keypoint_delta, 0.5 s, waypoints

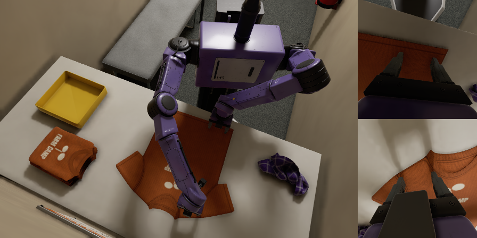R 68 1064 170, 0 100 0, -93 0 35, 70. L 217 1060 547, 1 100 0, 94 -1 -35, 70. Base. Camera 1093, 2 87 49, 100 -2 0

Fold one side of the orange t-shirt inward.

R501504500500500500500500500 L495508504500501499500500500 B500500500
